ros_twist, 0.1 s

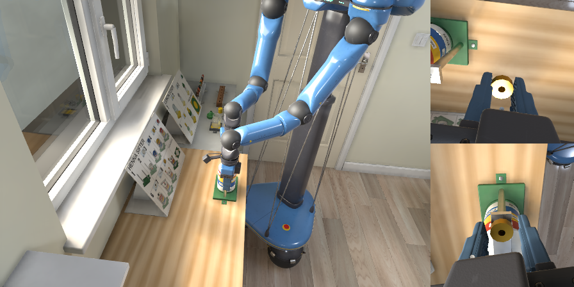R 454 -40 180, 0 0 -100, -80 59 0, 40. L 612 125 193, 1 0 -100, 77 64 1, 27. Base. Camera 1231 756 1076, -52 -60 -61, -78 63 4

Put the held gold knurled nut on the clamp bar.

right_twist: {linear: {x: 0.000, y: 0.000, z: 0.018}, angular: {x: 0.00, y: 0.00, z: 0.00}}
right_gripper: {position: 0.040}
left_twist: {linear: {x: 0.000, y: 0.000, z: 0.000}, angular: {x: 0.00, y: 0.00, z: 0.00}}
left_gripper: {position: 0.000}
cmd_vel: {linear: {x: 0.000, y: 0.000}, angular: {z: 0.00}}
